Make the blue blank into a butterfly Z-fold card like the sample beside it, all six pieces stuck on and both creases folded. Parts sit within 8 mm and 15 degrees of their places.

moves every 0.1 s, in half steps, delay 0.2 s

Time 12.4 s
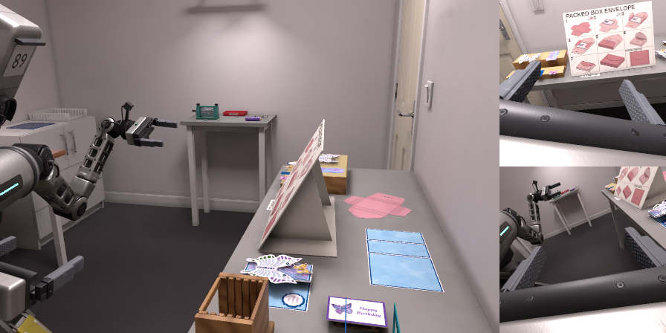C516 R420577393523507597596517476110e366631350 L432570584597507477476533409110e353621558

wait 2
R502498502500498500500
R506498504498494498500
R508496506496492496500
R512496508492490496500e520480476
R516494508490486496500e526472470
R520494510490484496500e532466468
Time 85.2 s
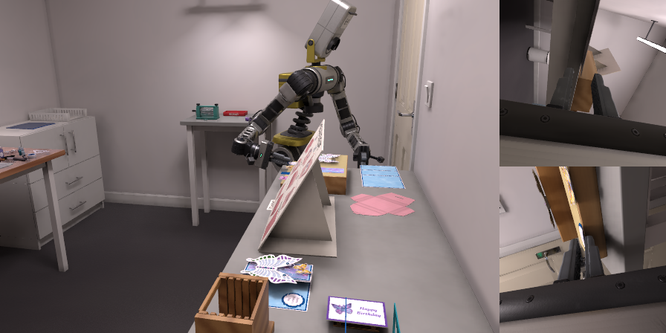C516 R539615656594526478475597506008e508591736 L621625679478500402500400500027e632610803

R502498500500500500497
hold
R502494500500500500500
R502488500502500512500
R502484500504500524500
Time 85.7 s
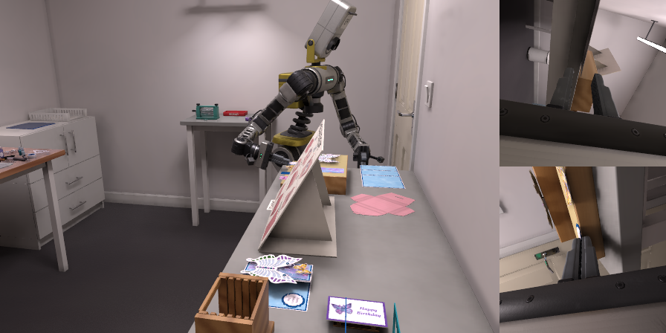C516 R538616656594527478474596507001e508591736 L621625679478500402500400500027e632610803

R502488500504500518500
hold
hold
R500496500502500510500
R500498500506500524500e494494502 L500500500
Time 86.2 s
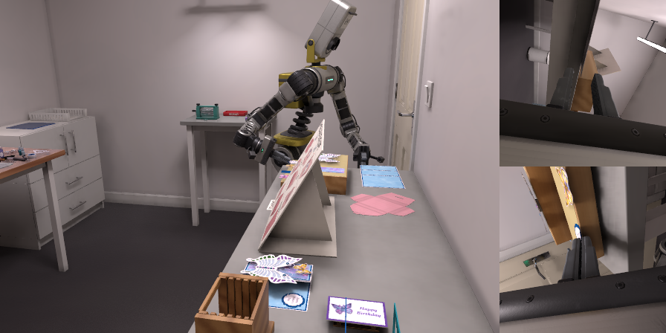C516 R539615656589540479461592509001e506587737 L621625679478500402500400500027e632610803

R500496500508500530500e500502498
R502494500508500530500e504508494
R502494500506500528500e502508492
R502496500506500528500
R502494500506500528500e492502486
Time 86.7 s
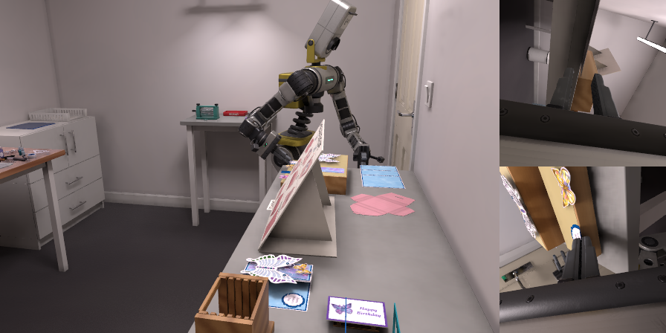C516 R539614656576562482440579515001e505587737 L621625678478500402500400500027e632610803

R502494500506500528500e498510480
R502494500508500528500
R502494498508500530500
R502496498506500530500
R504496498506500528500
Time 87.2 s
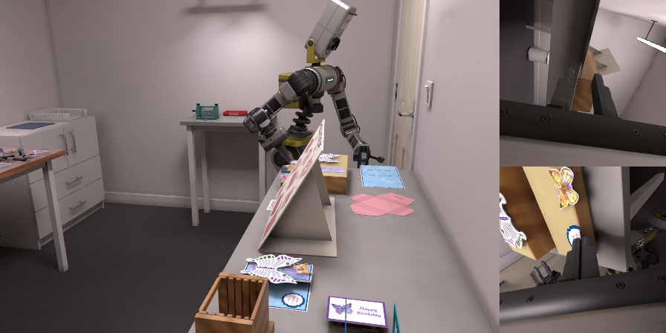C516 R539614656555582487420557520001e503587733 L621625679478500402500400500027e632611803

R504494498508500528500
R502496500508500528500e479492458
R500500500504500516500
hold
R498502500500500500500
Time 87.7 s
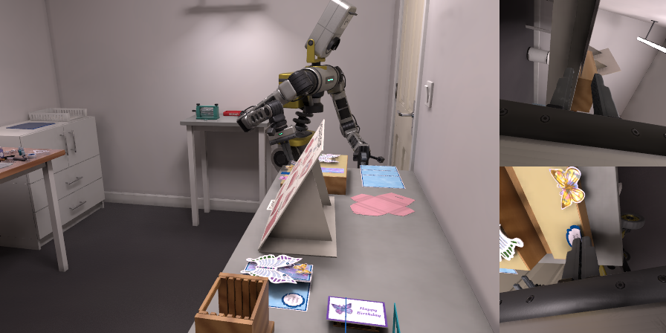C516 R540613655531595493408532522001e495584723 L621625679478500402500400500027e632610803

hold
R500500500
R502494500500500496500
R504488500498500492500
R504482500498500488500
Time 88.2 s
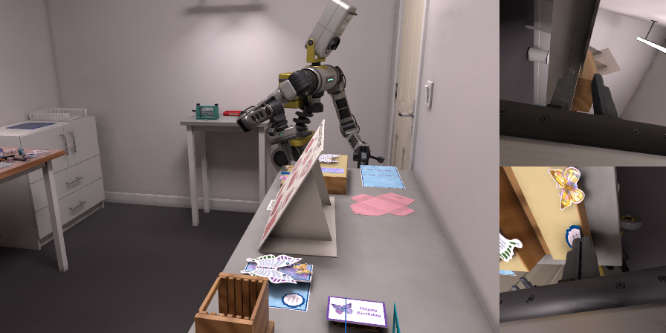C516 R540613655531595493408531522001e495584722 L621625679478500402500400500027e631610803

R506480500496498484500
R504486498
hold
hold
hold
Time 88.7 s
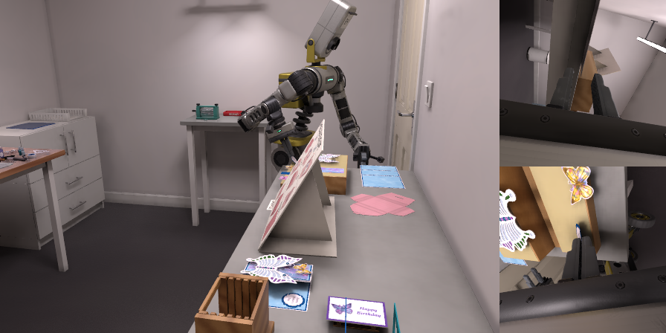C516 R541609655540591491411541521001e496584724 L621625679478500402500400500027e631610803

R502486498500500498500
R504468494
R506446480500500496500
R513430462498500494500
R519430438498500492500
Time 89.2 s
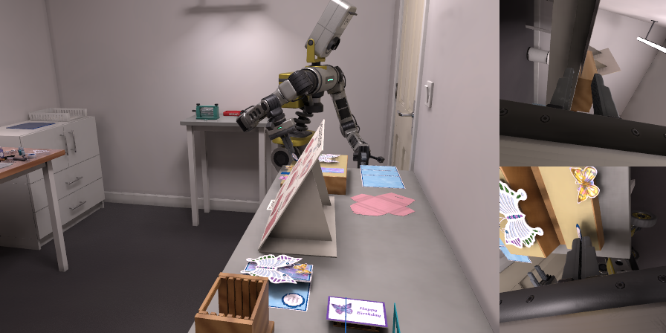C516 R541604654541591491411542521001e495584721 L621625679478500402500400500027e632610803

R525440422498500490500
R531454410498500490500
R535466406498500490500
R545480407498500492500
R553490411496500492500
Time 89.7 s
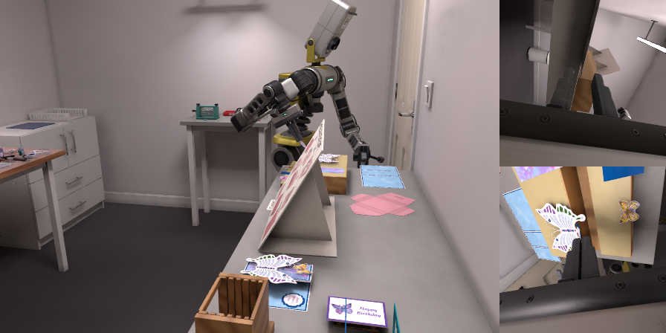C516 R549588632549587490415550520001e490578690 L621625679478500402500400500027e631610803

R565498419496500490500
R575506427496500490500
R585514439496500492500
R593520453496500492500
R596526467496500490500
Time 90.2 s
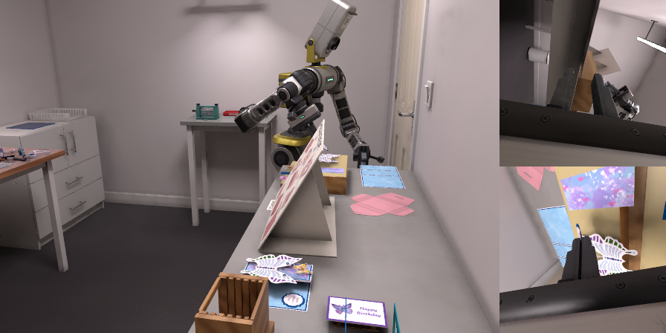C516 R567587611555582488420557518001e497574668 L621625679478500402500400500027e632610803

R598530479496502490500
R600534489498500490500
R600536495498500490500e527482458
R600538497496500490500
R600542501496500490500
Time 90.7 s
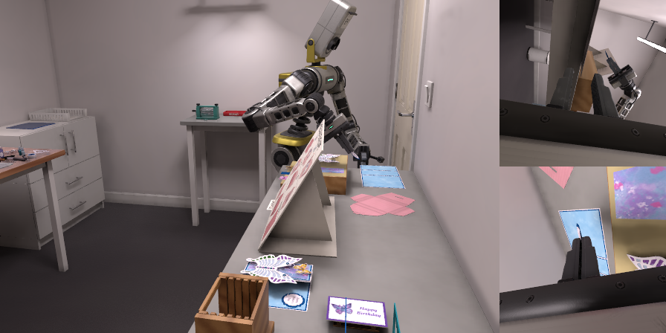C516 R592594606561578487424563518001e503572658 L621625679478500402500400500027e632610803

R596546501498500490500
R592548501498500490500
R580548497498500492500
R568548491498500492500e550508473
R554542489498498492500
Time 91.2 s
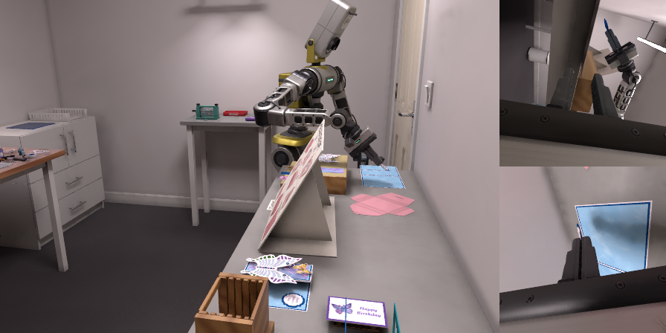C516 R617606605567573485429569516001e513564645 L621625679478500402500400500027e632610803

R540534493498498494500
R522522498
hold
R502502502
hold
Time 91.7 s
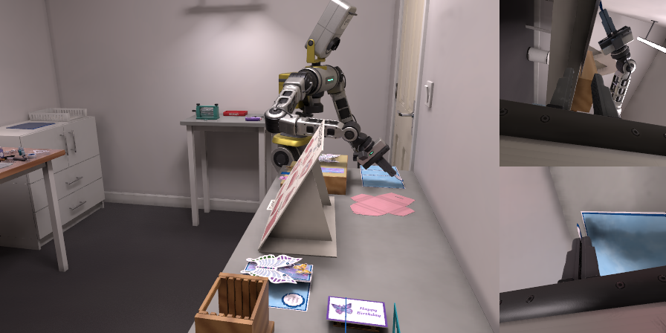C516 R628614603570569485432572515001e524570642 L621625679478500402500400500027e632611803

hold
R502506500502500510500
R506518500506498524500
R504522500508498532500
R496522502507500536500
R492518502507500536500
